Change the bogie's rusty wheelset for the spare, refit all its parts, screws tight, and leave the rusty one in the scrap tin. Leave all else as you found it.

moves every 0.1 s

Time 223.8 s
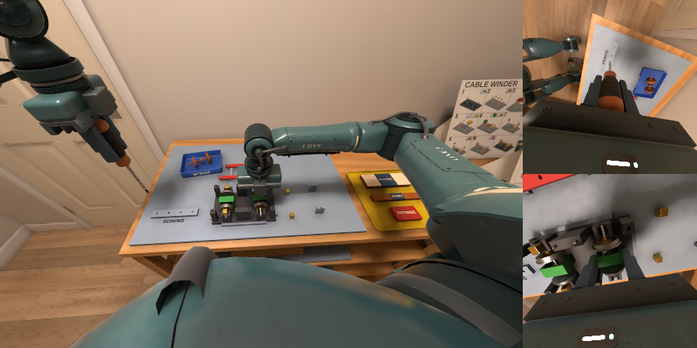C547 R498611327500600499600500507043e573553327 L427557319500600500485500599029e382513259 E482547

hold
hold
hold
R500499500
R500492500
R502483499500500500470
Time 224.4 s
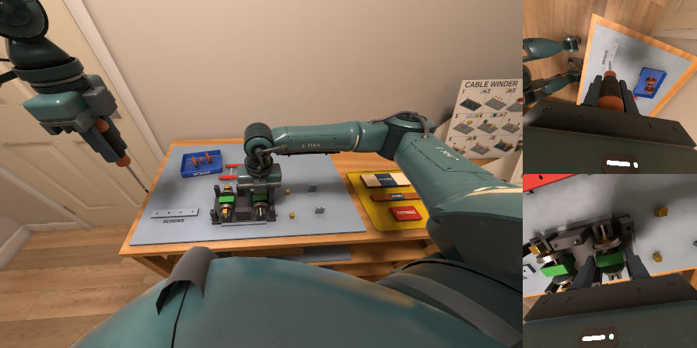C547 R498610327500600499600500507053e573553327 L427557319500600500485500599029e382513259 E482547

R511475495
R523473491
R537483487
R546497483
R543512483500499500500
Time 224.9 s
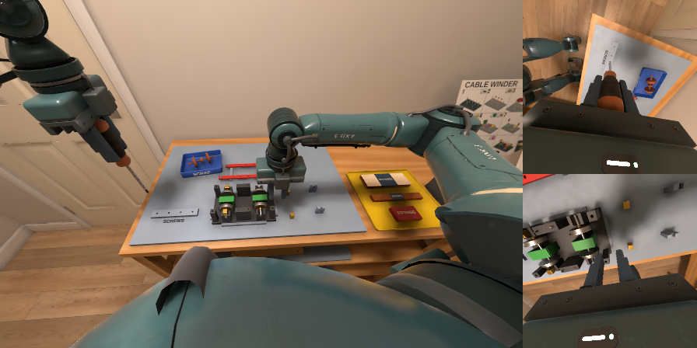C547 R513600321500600500600500507023e588548322 L427557319500600500485500599029e382513259 E482547

R534522487
R520525493
R507521497
R500512500
hold
